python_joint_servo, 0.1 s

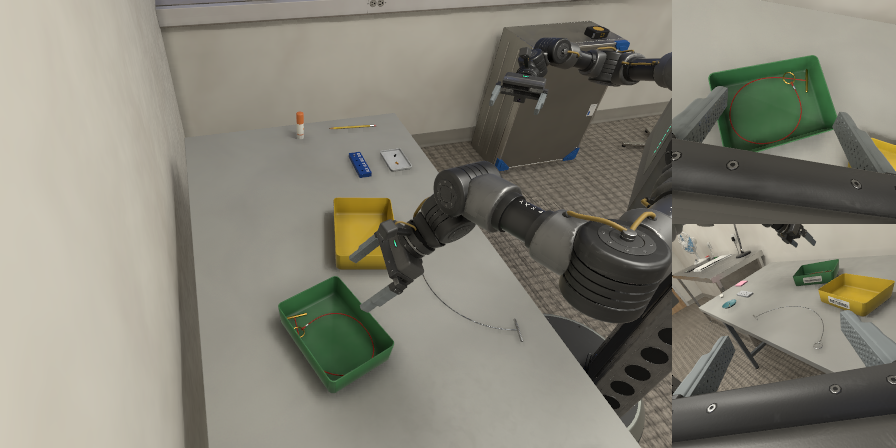R joints 50 49 -47 111 -45 32 -116, 468 -109 267, -9 98 -17, 99 8 -7, 110. L joints 115 77 -121 109 -67 -37 -22, 519 618 197, 50 44 -74, 67 -75 1, 110. Torso joints 740. Camera 275 1121 867, 38 -62 -69, -83 -55 3
right.servo_j([0.879, 0.848, -0.815, 1.942, -0.792, 0.555, -2.019])
right.gripper.move(0.110)
left.servo_j([1.999, 1.338, -2.105, 1.896, -1.166, -0.637, -0.383])
left.gripper.move(0.110)
torso.move(0.740)

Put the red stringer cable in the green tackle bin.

finish()
